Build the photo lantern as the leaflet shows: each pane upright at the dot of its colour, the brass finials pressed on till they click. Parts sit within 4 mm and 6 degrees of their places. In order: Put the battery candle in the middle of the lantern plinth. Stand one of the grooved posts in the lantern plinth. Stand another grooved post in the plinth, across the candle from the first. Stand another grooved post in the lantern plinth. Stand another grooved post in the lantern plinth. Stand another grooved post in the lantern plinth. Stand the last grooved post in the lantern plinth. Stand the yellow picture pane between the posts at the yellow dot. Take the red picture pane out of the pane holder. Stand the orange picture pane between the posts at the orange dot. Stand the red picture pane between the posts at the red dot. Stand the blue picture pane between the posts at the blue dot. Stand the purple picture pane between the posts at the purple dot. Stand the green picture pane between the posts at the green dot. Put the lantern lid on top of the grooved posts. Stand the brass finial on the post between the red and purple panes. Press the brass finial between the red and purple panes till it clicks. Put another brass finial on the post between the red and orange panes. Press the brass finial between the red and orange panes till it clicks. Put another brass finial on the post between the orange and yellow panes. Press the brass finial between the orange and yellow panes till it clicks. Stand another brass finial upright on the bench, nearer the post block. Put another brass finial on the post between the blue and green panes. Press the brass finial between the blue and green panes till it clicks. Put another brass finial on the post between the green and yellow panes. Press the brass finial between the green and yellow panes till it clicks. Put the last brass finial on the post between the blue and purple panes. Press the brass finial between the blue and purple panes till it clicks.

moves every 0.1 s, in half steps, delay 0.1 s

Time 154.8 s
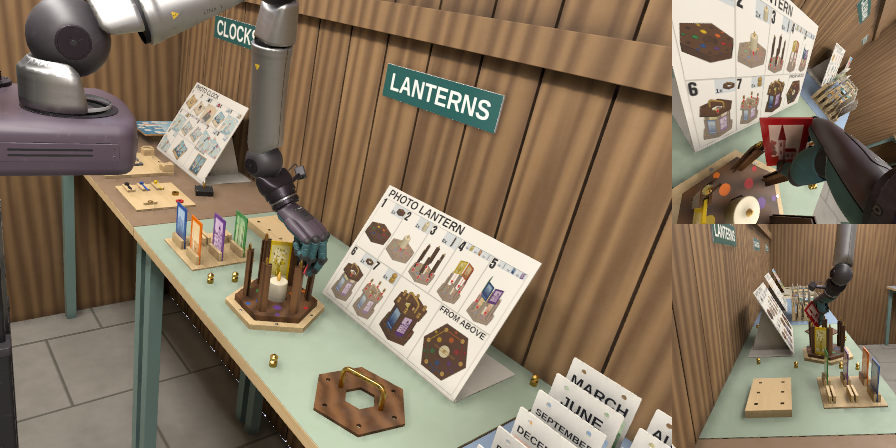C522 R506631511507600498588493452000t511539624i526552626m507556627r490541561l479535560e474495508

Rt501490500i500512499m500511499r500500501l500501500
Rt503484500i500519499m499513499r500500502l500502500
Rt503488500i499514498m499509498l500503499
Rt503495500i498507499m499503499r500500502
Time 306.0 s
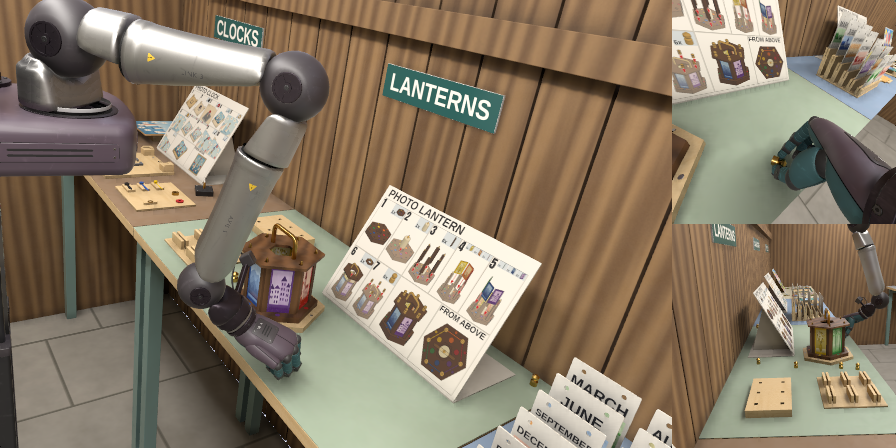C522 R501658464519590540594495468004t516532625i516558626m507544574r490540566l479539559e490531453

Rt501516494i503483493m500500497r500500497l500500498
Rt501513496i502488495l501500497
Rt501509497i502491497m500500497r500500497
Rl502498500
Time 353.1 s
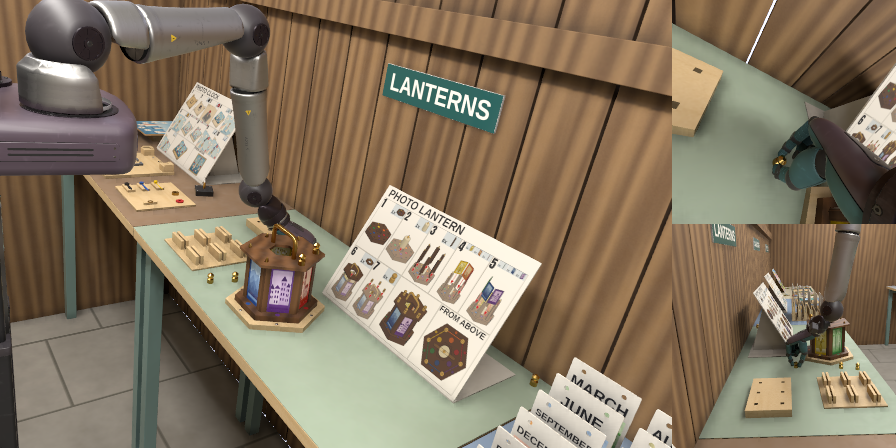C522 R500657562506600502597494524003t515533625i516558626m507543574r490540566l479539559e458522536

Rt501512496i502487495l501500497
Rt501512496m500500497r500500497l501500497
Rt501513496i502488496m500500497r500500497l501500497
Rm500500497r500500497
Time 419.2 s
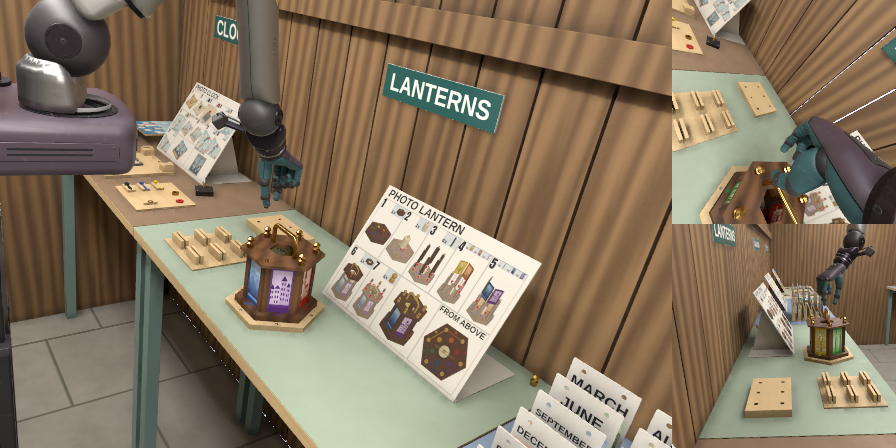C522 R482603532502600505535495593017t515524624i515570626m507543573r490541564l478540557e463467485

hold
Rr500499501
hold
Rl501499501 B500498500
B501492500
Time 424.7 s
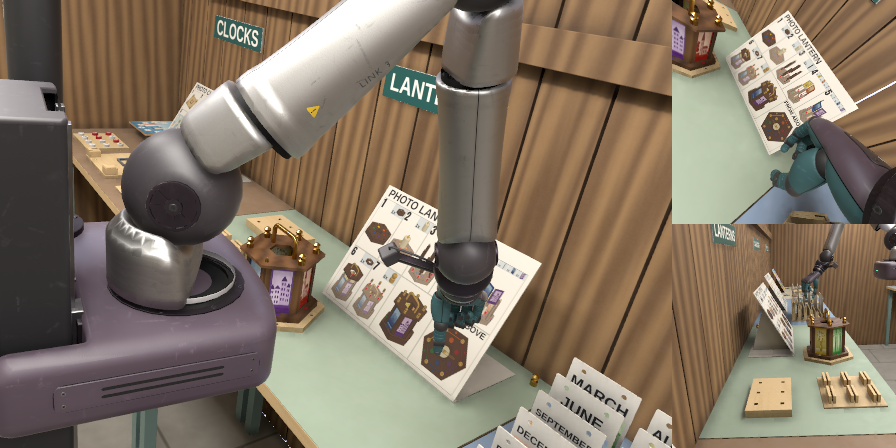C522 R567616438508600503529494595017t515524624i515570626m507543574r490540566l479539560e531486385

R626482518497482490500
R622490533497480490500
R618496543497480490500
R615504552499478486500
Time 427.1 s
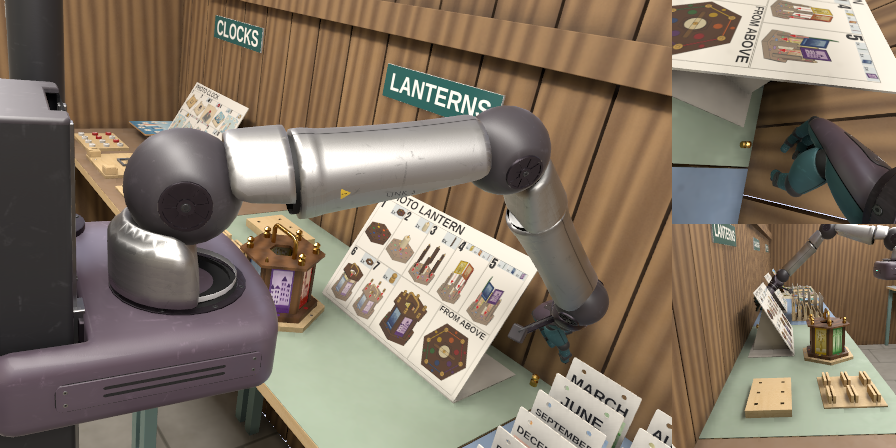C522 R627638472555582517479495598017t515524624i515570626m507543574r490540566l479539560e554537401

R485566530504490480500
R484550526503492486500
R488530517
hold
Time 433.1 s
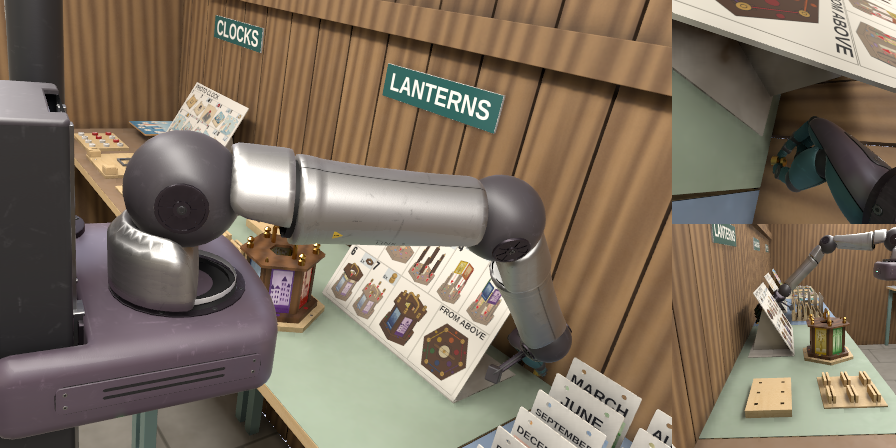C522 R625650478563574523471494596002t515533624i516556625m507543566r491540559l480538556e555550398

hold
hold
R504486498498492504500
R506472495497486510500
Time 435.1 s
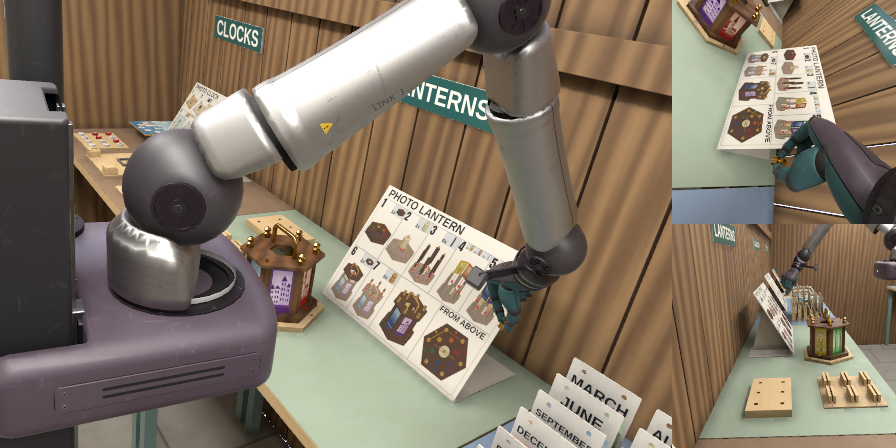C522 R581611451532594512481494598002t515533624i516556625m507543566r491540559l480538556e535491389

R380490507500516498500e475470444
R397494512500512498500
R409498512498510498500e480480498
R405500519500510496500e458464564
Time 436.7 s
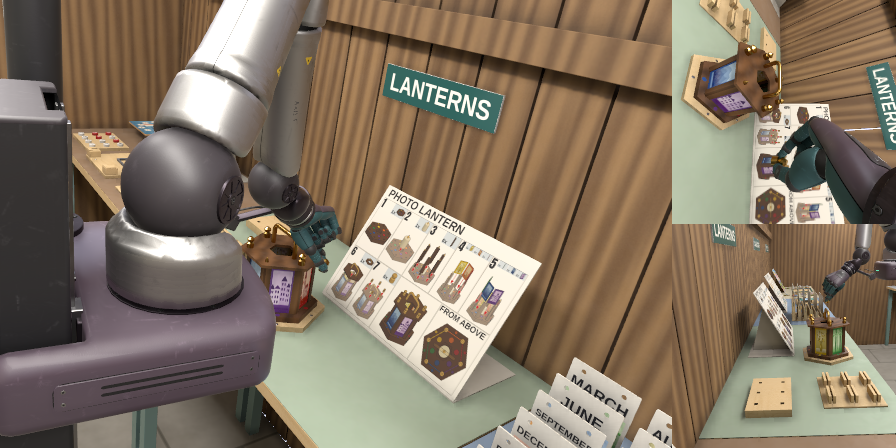C522 R505612485557582504501494600002t515533624i516556625m507543566r491540559l480538556e483482436

R393508586500502482500
R397510584500500482500e414542548
R405516575501500484500
R423524557501500488500
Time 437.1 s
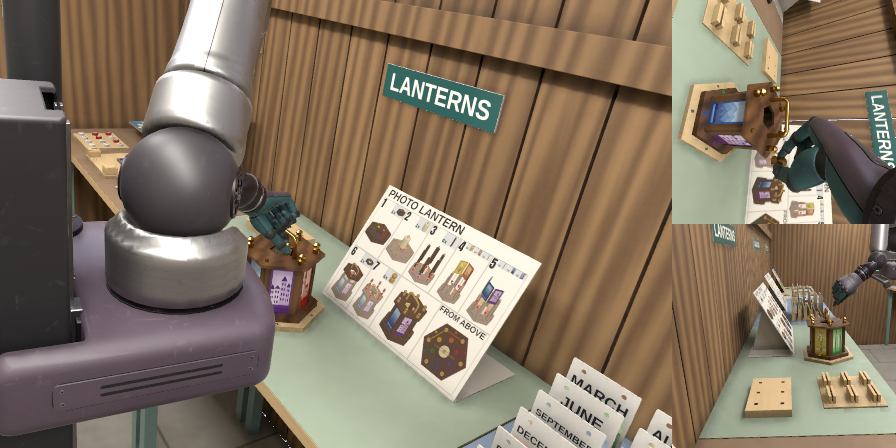C522 R488614500565576504501494600002t515533624i516556625m507543566r491540559l480538556e468489445

R451532533501500492500
R475534512
hold
R498510498
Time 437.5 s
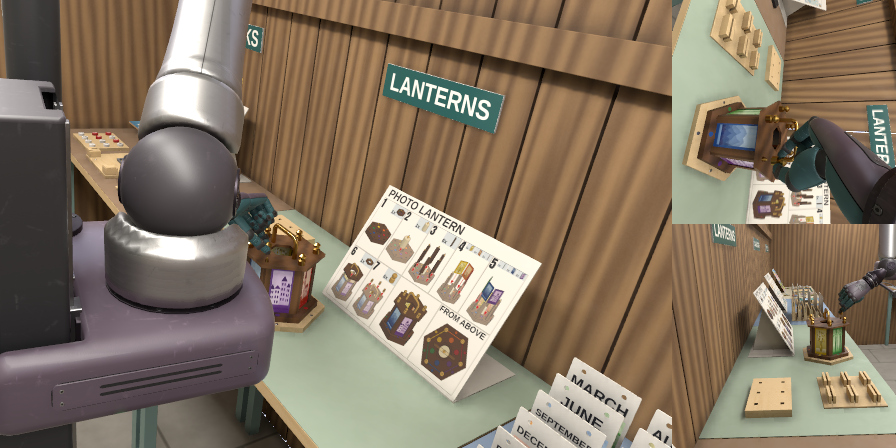C522 R483619503567574504501494600002t515533624i516556625m507543566r491540559l480538556e462495450

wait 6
R502498498
hold
hold
hold
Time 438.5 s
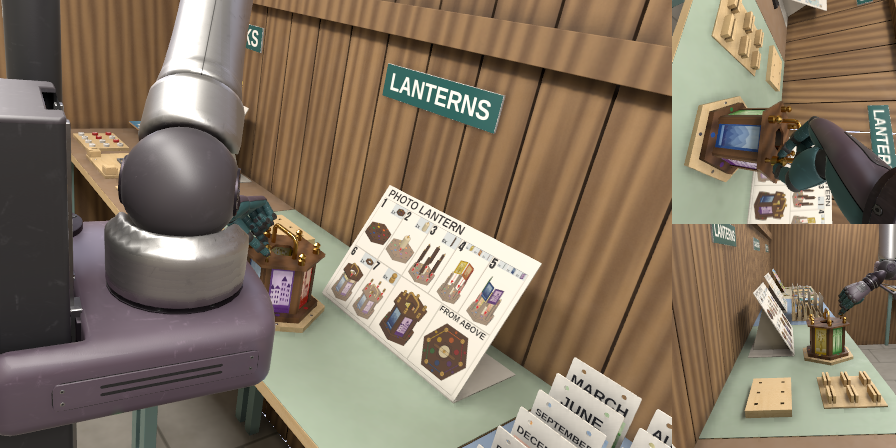C522 R484619503567574504501494600002t515533624i516556625m507543566r491540559l480538556e463496450

R502500498
R504500498
hold
R504502498
hold
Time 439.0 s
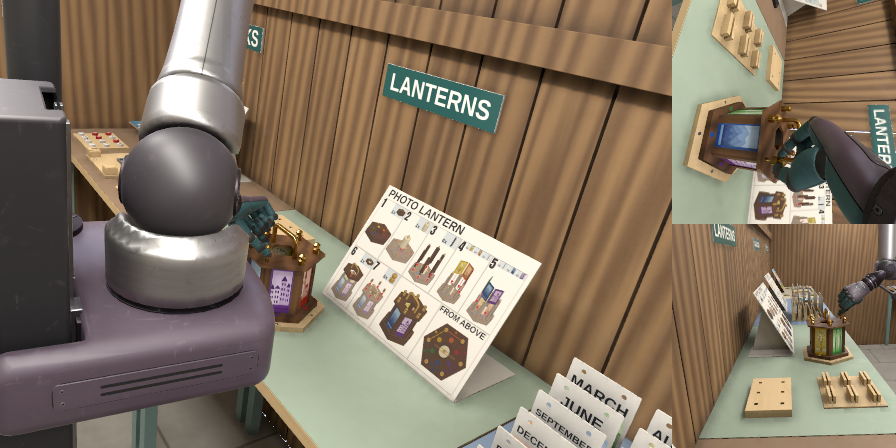C522 R484620503567574504501494600002t515533624i516556625m507543566r491540559l480538556e463496451

R500504496
R500506496
R500510496
R500510498
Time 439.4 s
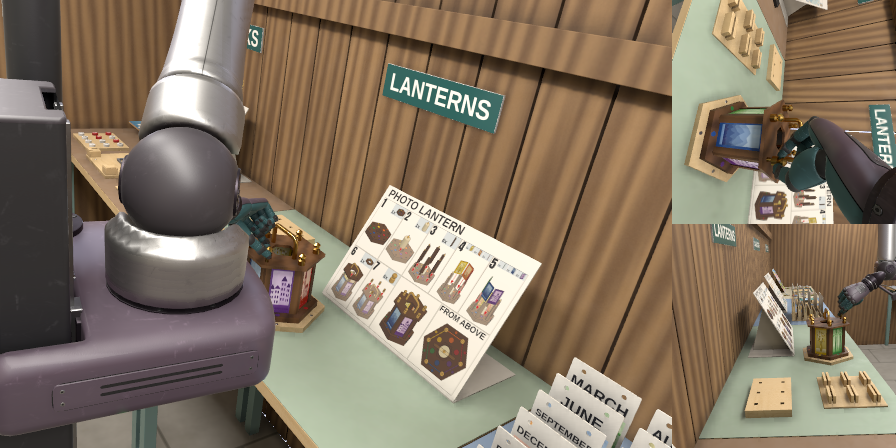C522 R484621503567574504501494600002t515533624i516556625m507543566r491540559l480538556e463497451

R500508498
R500504498
hold
hold
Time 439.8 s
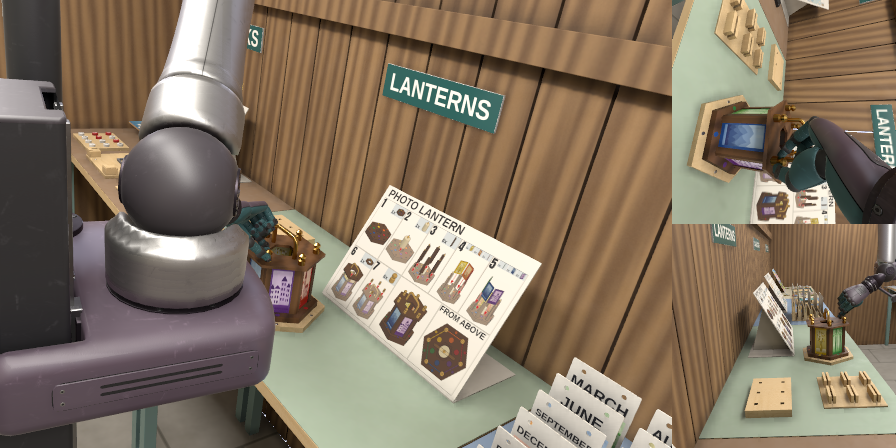C522 R484622503567574504501494600002t515533624i516556625m507543566r491540559l480538556e463498452

hold
Rt501506498i501494498l500500501
Rt499500500i500499500l500500501
Rt500498500i500502500l501500500
Rt500496500i500504500l501500500
Rt500494500i499508500m500500502r500500502l500500501
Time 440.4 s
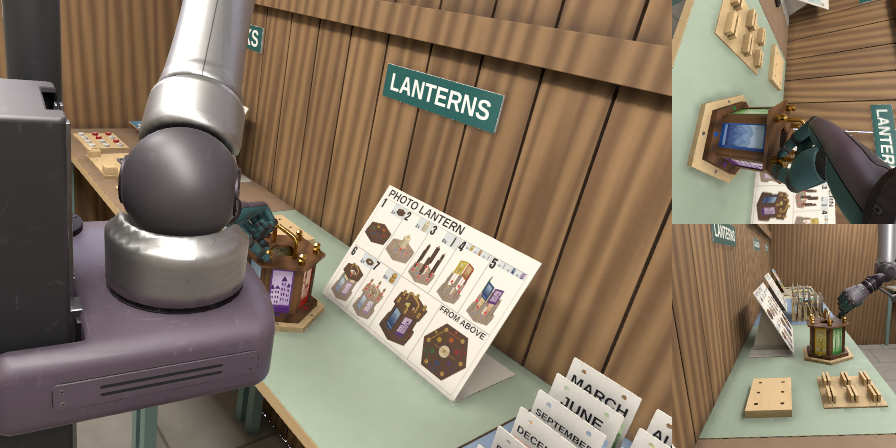C522 R484622503567574504501494600006t515531624i516559625m507543566r491540559l480538556e463498452

Ri499509500m500500505
Rt500498500i499506500r499501504
Rm499500505r500500504l500501501
R502498498501500508500t500501500m499500502r500500504
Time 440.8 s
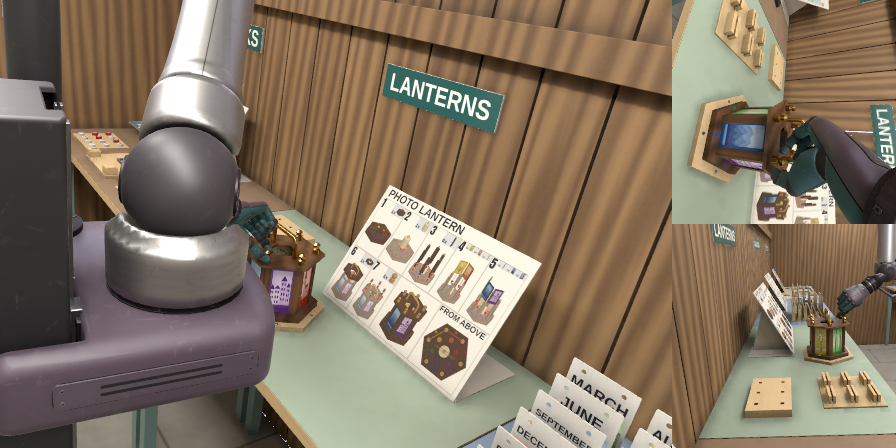C522 R484622503567574504501494600014t515526624i515567625m507543571r490540562l479538558e463498452

R504492498500498520500m500500502r500500502l500501501
R508488497501498532500m500500502r500500502
R510486495502498538500l500501501
R510486495500498540500i500499500
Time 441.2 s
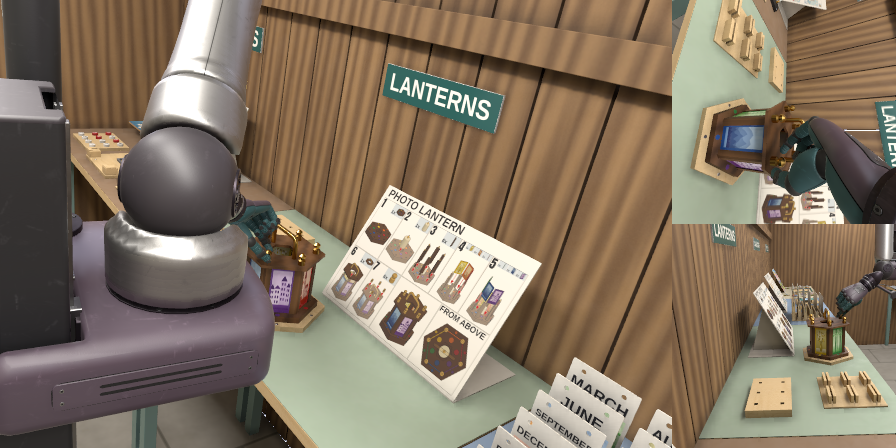C522 R485621503555584505501494600013t515527624i515567625m506543574r490540565l479539559e470493449

R508486495500498540500
R508486495500496540500
R507486493500496542500
R507486491500498542500
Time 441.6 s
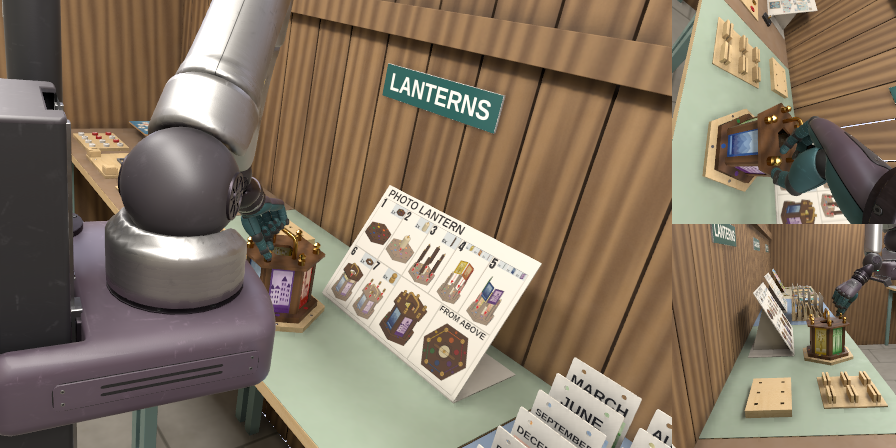C522 R485620503536593505501494600013t515527624i515566625m506543574r490540566l479539559e483489443

R507484489500498540500
R507486489500498540500
R507486489500498540500
R507486485499498534500
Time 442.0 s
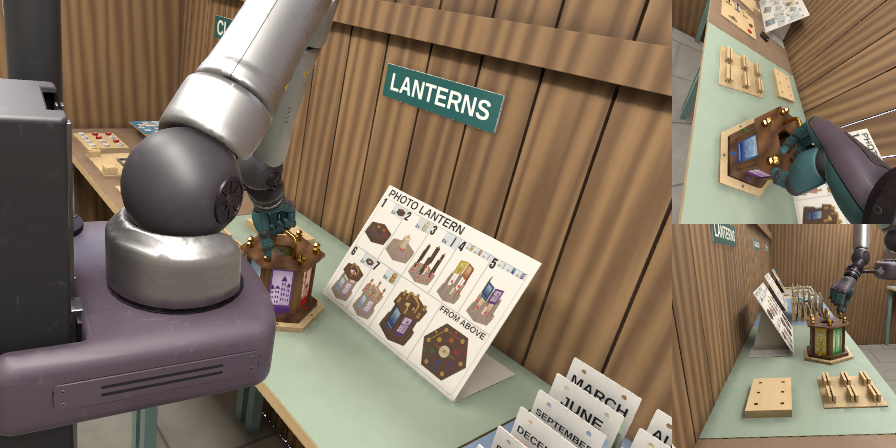C522 R485618501513599505501495600013t515527624i515566625m506543574r490540566l479539559e500488436

R504486478
R500492476501500510500
R496498480
R499506490
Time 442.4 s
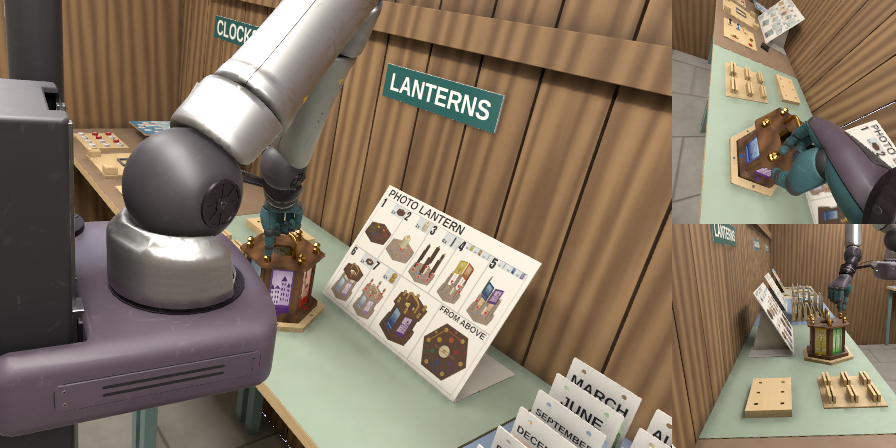C522 R486616498500600505501495600013t515527624i515566625m506543574r490540566l479539559e508488431

R499512494
R500516496
R500518496
R499522492
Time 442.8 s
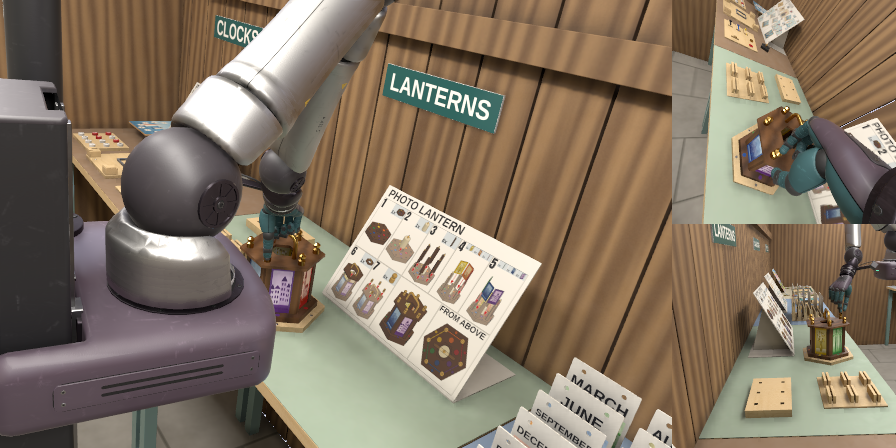C522 R486618498500600506501494600012t515527624i516565625m506543574r490540566l479539559e510490432

R499520492
R499512492i499503501
R499500494
R500492496
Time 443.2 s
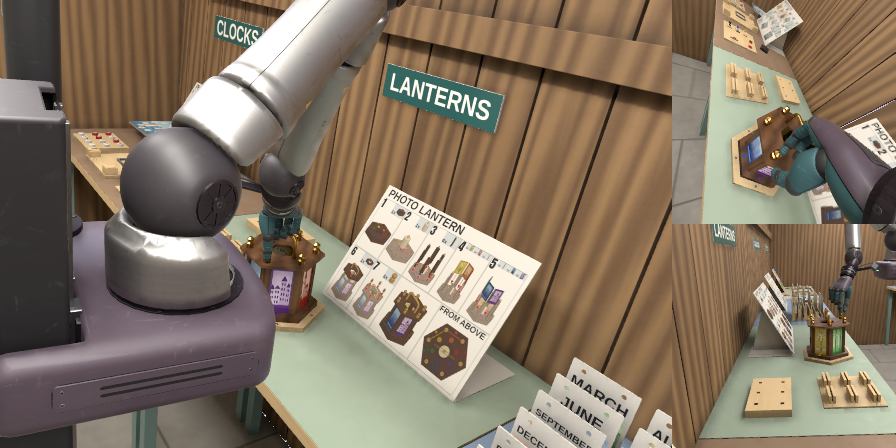C522 R486618498500600507501493600012t515527624i515565625m506543574r490540566l479539559e510490432

R500486498i499503501
R500488504
R499492514i500500501
R500506520i500499500
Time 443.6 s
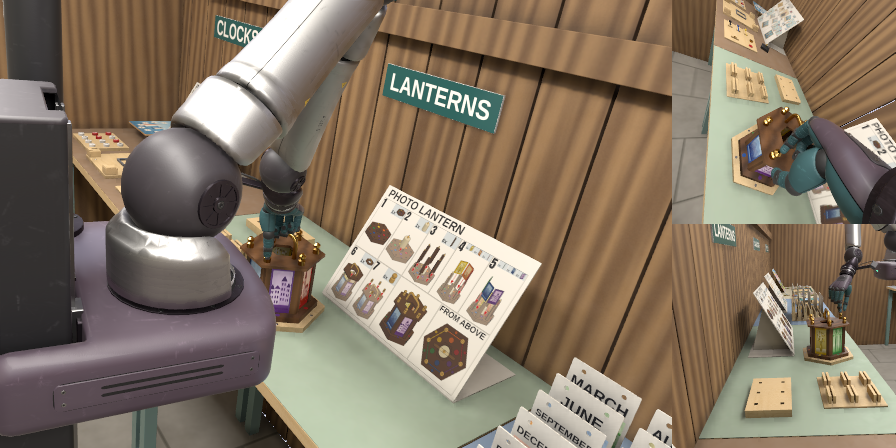C522 R486616499500600505501495600014t515527624i515568626m506543574r490540566l479539559e508489431

R500518524
R500526518
R499526510
R498522500
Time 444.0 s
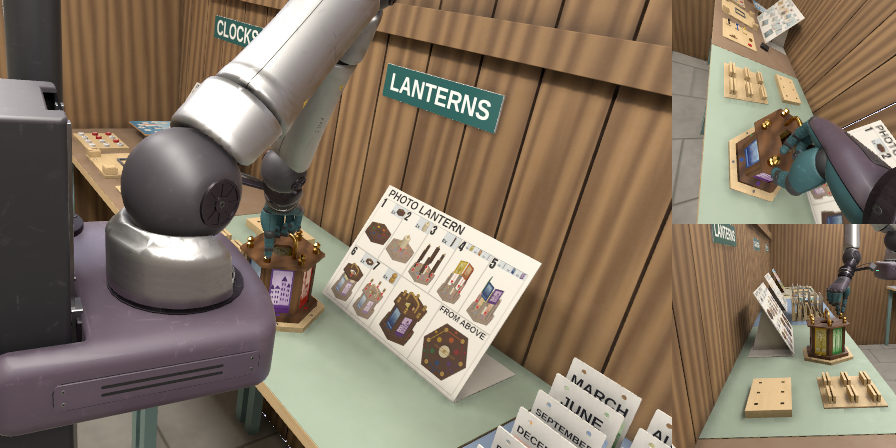C522 R486620503500600505501495600013t515527624i515567626m506543574r490540566l479539559e508492435

hold
hold
R500500498
hold
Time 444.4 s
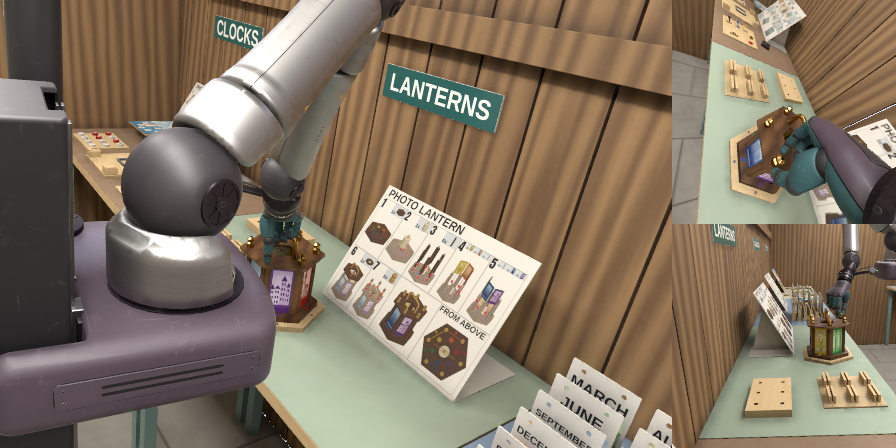C522 R486622503500600505501495600013t515527624i515567626m506543574r490540566l479539559e509494436

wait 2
R498500496t500504501i501493500
R496500496
Rt500504500i501493500
R498500498t500506500i501493500
Rt500506500i501494500
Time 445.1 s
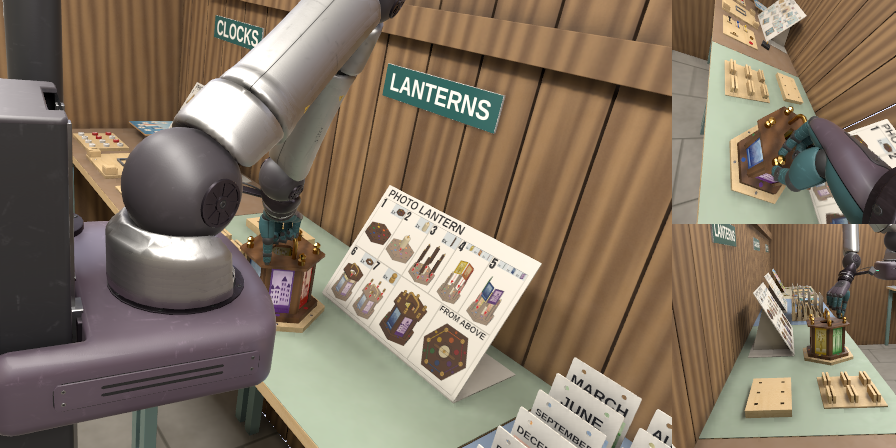C522 R485622503500600505501495600005t515532625i516559626m506543574r490540566l479539559e509494437

Rt500501499i500497499
Rt501506498i501492497m500500499l500500499
Rt501512496i502488495m500500497r500500497l500500497
Rt501516495i502486494l501500497
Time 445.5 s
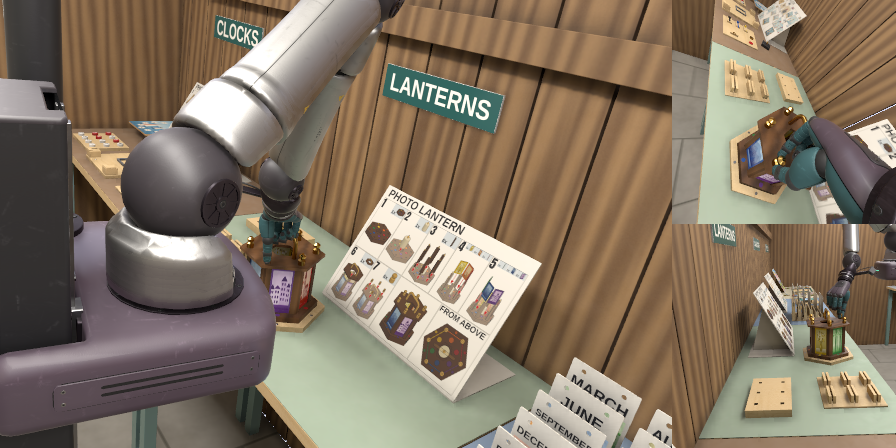C522 R485622503500600505501495600003t515532625i516557626m506543574r490540566l479539559e509494437

Rm500500497r500500497
R498498496t502516495i502486495m500500497r500500497l501501498
R500494496t502515495m500500497l500500498
R500492496m500500497r500500497l500500498
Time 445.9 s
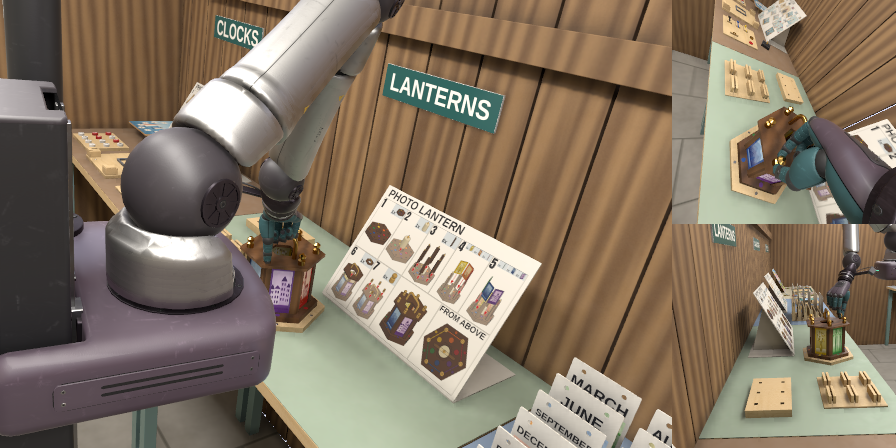C522 R485622503500600505501495600002t515533624i516557625m506543570r491540562l479540556e509494437

R500490498m500500497r500500497l500500498
hold
Rm500500497r499501498l500501498
hold
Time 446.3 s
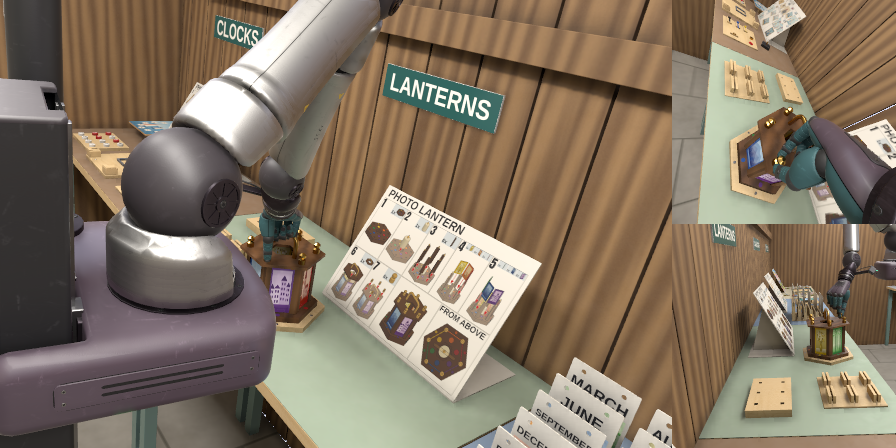C522 R485621503500600505501495600002t515534624i516557626m506544566r490540558l479540553e509493436

Rm500500497r500501498l500501498
hold
hold
R500500496t501507498i501493498
R500506496t499500500i500499500m500500501r500500501l500500501
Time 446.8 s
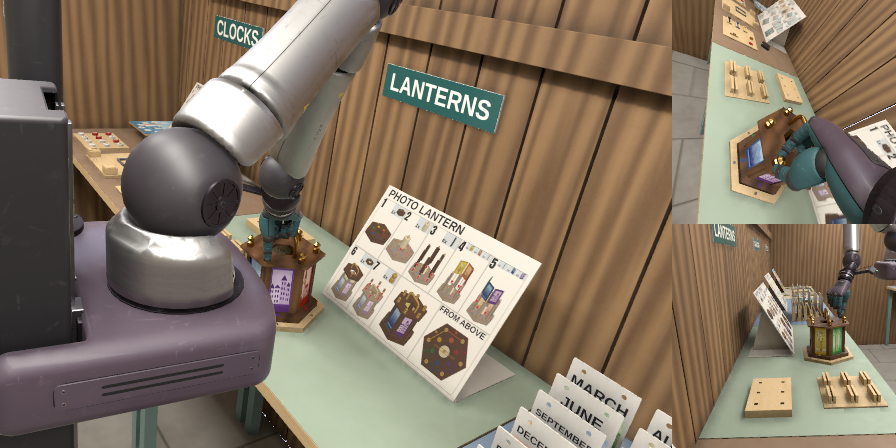C522 R485621503500600505501495600002t515533624i516557626m506544564r491541556l478541551e509493436

Rt500498500i500502500
R500498498t500496500i500504500
R498478498t500490499i499512499m500500502r500499502l500500502
R498454496i499512499m500500504r500499504l500500503
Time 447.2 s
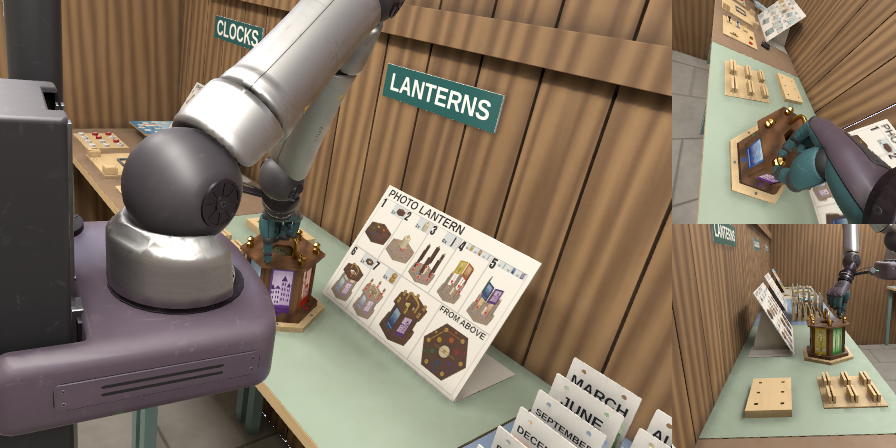C522 R485622503500600505501495600007t515530624i516560626m506544565r491541557l478541552e509493436

R498424496t500495500i499508500l501498505
R500404496i500502500l500499503
R500390496m500500502r499501504
R500388496t501501500i500499500m500500502l500500502
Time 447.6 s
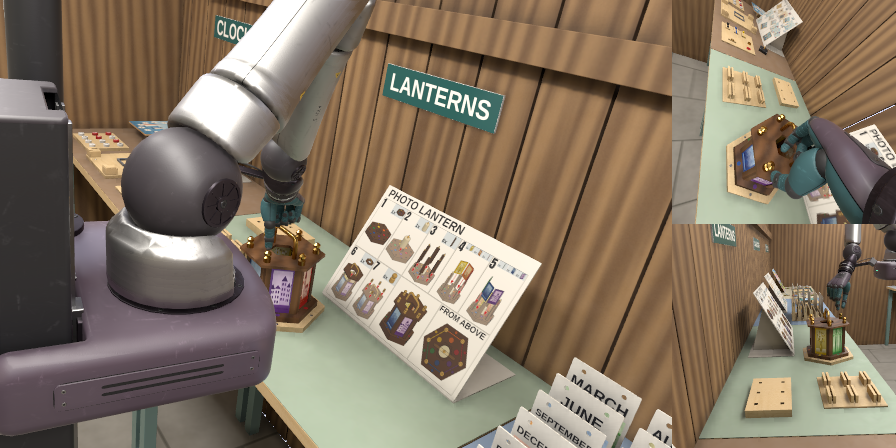C522 R485607503500600505501495600019t514523624i515570625m506544569r490540562l478540557e501481427

R498396498m500500502r500501503
R498414498m500500502r500500502
R498446498m500500502l500500501
R500474496m500500502
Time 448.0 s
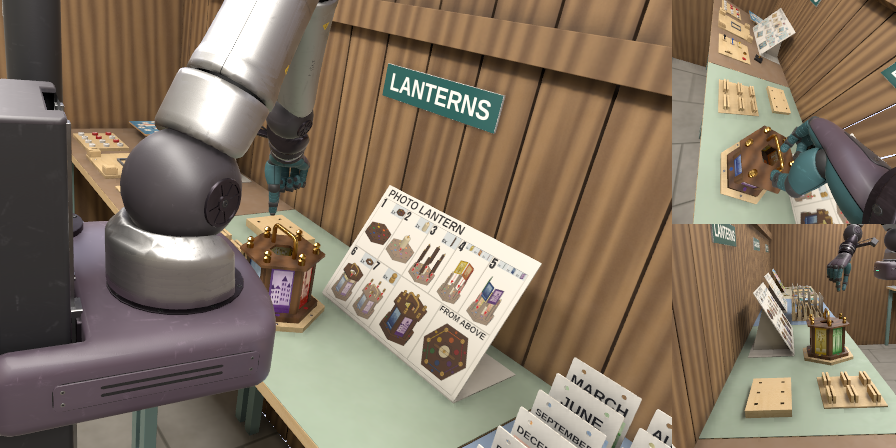C522 R485592503500600505501495600018t515524624i515570626m507543571r490541565l478540558e491472417

Rm500500502
R502496498m500500502l501499501
Rm500500502
hold
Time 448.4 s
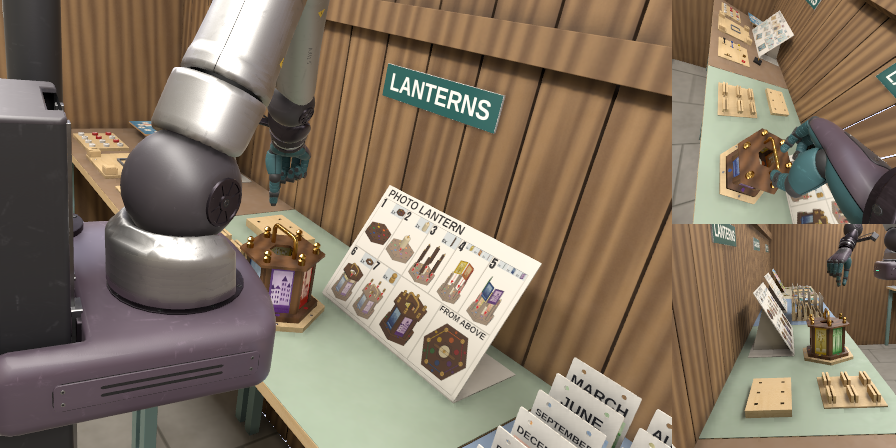C522 R485590503500600505501495600018t515524624i515570626m507543573r490540566l479539560e490472417

hold
R500500496
hold
hold
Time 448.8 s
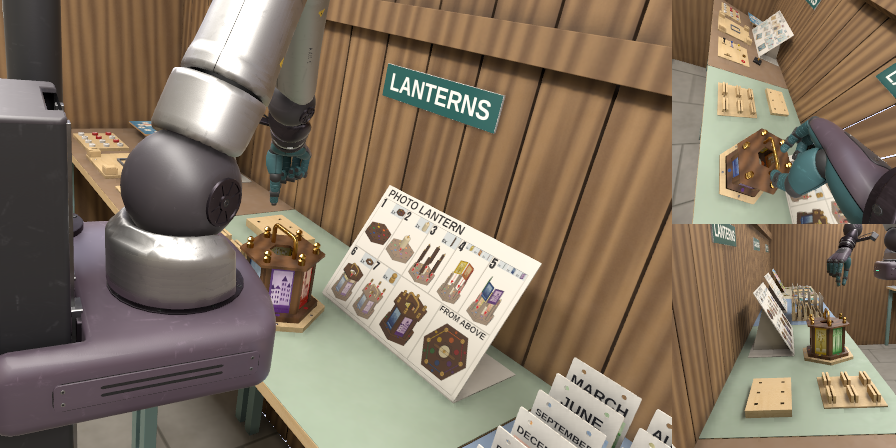C522 R485590503500600505501495600018t515524624i515570625m507543574r490540566l479539560e490472417

hold
hold
hold
hold
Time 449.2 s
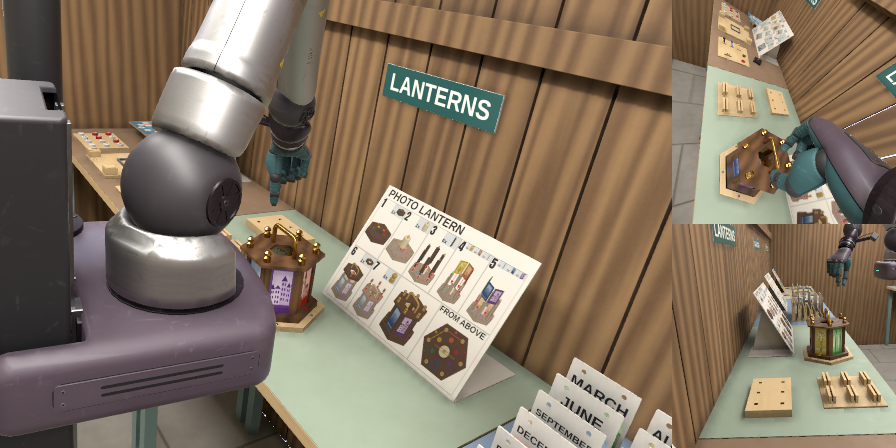C522 R485591503500600505501495600018t515524624i515570625m507543574r490540566l479539560e490472417

done
